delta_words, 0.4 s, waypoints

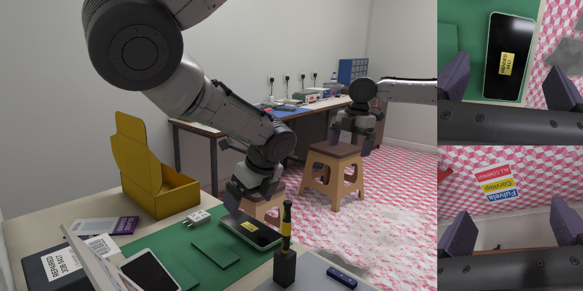R 389 281 854, -11 99 1, 59 7 -80, 94. L 60 319 604, -22 93 30, 80 0 60, 94. Base. Camera 403, -1 30 95, 100 2 0

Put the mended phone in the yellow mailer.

R right 0 L left 1 down 60 tipaway 0 B500500500
